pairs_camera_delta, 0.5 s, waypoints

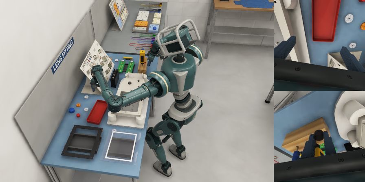R 104 -234 2064, -26 63 73, -35 64 -68, 21. L -262 10 1748, 2 73 68, -90 -29 32, 110. Base. Camera 1364, -2 -73 -68

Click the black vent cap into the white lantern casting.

R: position x=-46 y=+52 z=-119 rotation rx=-0.4 ry=-4.2 rz=-3.8 grip=-21 | L: position x=+0 y=+0 z=+0
